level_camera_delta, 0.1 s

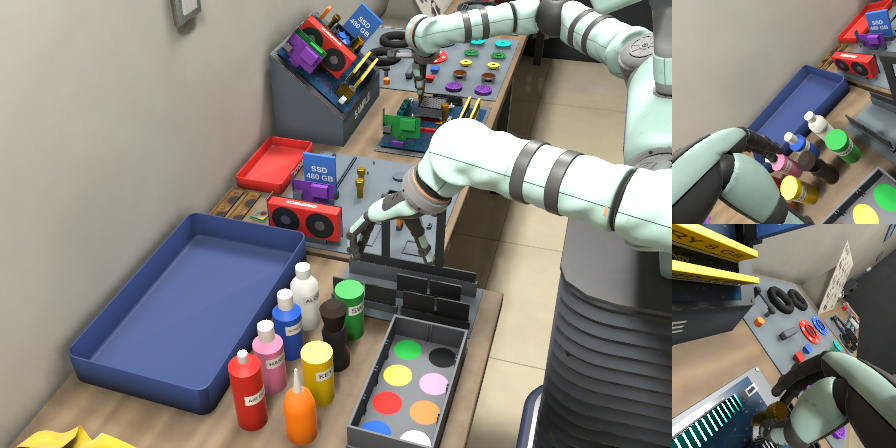R 179 777 1651, 1 100 0, 13 0 99, 24, tips 12 20 105, 20 57 105, 6 58 105. L 54 608 770, 6 100 -2, 94 -6 -33, 81, tips 13 10 103, 18 -89 104, 3 -90 105. Base. Camera 841, -2 58 81, 100 4 0

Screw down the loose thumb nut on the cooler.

R501499500499446501499t500501500i500500500m500500500 L502499500500500500500 B500500500
